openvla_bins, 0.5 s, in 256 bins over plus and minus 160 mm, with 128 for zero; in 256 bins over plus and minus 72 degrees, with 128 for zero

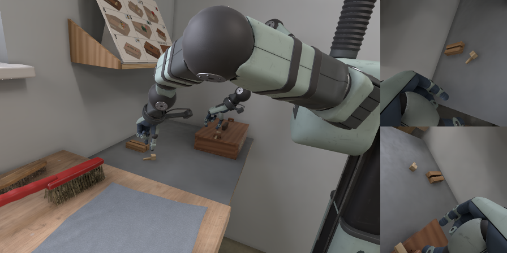R 101 -2 1015, -19 90 39, -97 -22 5, 23, tips 13 14 104, 13 64 105, 6 36 62, -8 34 55. L -129 56 684, -11 94 33, 53 33 -78, 20, tips 13 -17 104, 13 -62 105, 5 -36 62, -8 -34 56. Base. Camera 1259, 10 -94 -32

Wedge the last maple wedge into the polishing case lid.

68 144 106 153 76 114 74 128 128 128 128 128 128 128 128 128 128 128 128 128 128 128 128 128 128 63 128 128 128 128 128 128 128 128 128 128 128 128 128 128 128
